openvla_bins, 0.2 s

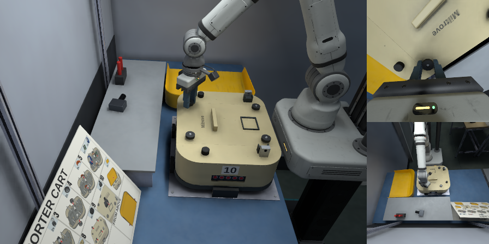R 22 -71 1058, -6 77 63, -59 49 -65, 29. Base. Camera 769, 6 -77 -63

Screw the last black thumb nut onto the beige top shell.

128 128 128 123 198 185 0 128 128 128
